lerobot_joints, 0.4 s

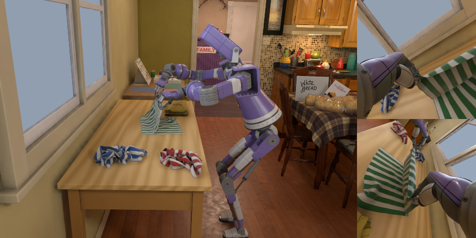R joints 91 53 -51 100 89 -64 -44, 571 -173 974, 32 0 -95, 24 97 8, 0, tips 15 39 125, 21 53 126, 3 48 126, -13 47 121. L joints 110 51 -92 133 16 -86 94, 537 130 971, 45 0 -89, -89 -10 -45, 0, tips 15 -43 123, 21 -56 125, 4 -54 124, -12 -51 122. Torso joints 391. Base. Camera 475 1876 1450, -2 -95 -30, -100 2 2
{"right_j1.pos": 91.4, "right_j2.pos": 53.3, "right_j3.pos": -51.2, "right_j4.pos": 99.8, "right_j5.pos": 88.8, "right_j6.pos": -64.4, "right_j7.pos": -43.6, "right_grip.pos": 0, "right_thumb_x.pos": 14.9, "right_thumb_y.pos": 38.9, "right_thumb_z.pos": 125.4, "right_index_x.pos": 20.9, "right_index_y.pos": 53.4, "right_index_z.pos": 126.4, "right_middle_x.pos": 2.6, "right_middle_y.pos": 47.9, "right_middle_z.pos": 125.9, "right_ring_x.pos": -12.7, "right_ring_y.pos": 46.7, "right_ring_z.pos": 121.2, "left_j1.pos": 110.1, "left_j2.pos": 50.6, "left_j3.pos": -92.0, "left_j4.pos": 133.1, "left_j5.pos": 15.8, "left_j6.pos": -86.2, "left_j7.pos": 93.7, "left_grip.pos": 0, "left_thumb_x.pos": 15.4, "left_thumb_y.pos": -43.5, "left_thumb_z.pos": 122.5, "left_index_x.pos": 21.2, "left_index_y.pos": -56.2, "left_index_z.pos": 125.1, "left_middle_x.pos": 4.5, "left_middle_y.pos": -54.1, "left_middle_z.pos": 124.2, "left_ring_x.pos": -12.3, "left_ring_y.pos": -51.1, "left_ring_z.pos": 122.0, "t1.pos": 390.7, "forward.pos": 0.0, "left.pos": 0.0, "turn_left.pos": 0.0}

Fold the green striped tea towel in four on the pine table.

{"right_j1.pos": 84.7, "right_j2.pos": 59.9, "right_j3.pos": -51.8, "right_j4.pos": 111.0, "right_j5.pos": 83.8, "right_j6.pos": -58.6, "right_j7.pos": -33.8, "right_grip.pos": 0, "right_thumb_x.pos": 17.4, "right_thumb_y.pos": 60.7, "right_thumb_z.pos": 116.9, "right_index_x.pos": 19.7, "right_index_y.pos": 38.6, "right_index_z.pos": 120.3, "right_middle_x.pos": 4.8, "right_middle_y.pos": 41.4, "right_middle_z.pos": 121.8, "right_ring_x.pos": -12.7, "right_ring_y.pos": 46.5, "right_ring_z.pos": 121.1, "left_j1.pos": 104.1, "left_j2.pos": 50.6, "left_j3.pos": -97.6, "left_j4.pos": 139.8, "left_j5.pos": 3.8, "left_j6.pos": -92.2, "left_j7.pos": 99.6, "left_grip.pos": 0, "left_thumb_x.pos": 17.2, "left_thumb_y.pos": -54.3, "left_thumb_z.pos": 118.3, "left_index_x.pos": 20.3, "left_index_y.pos": -46.5, "left_index_z.pos": 121.3, "left_middle_x.pos": 4.6, "left_middle_y.pos": -51.4, "left_middle_z.pos": 122.9, "left_ring_x.pos": -12.3, "left_ring_y.pos": -51.9, "left_ring_z.pos": 122.0, "t1.pos": 390.2, "forward.pos": 0.1, "left.pos": 0.0, "turn_left.pos": 0.0}
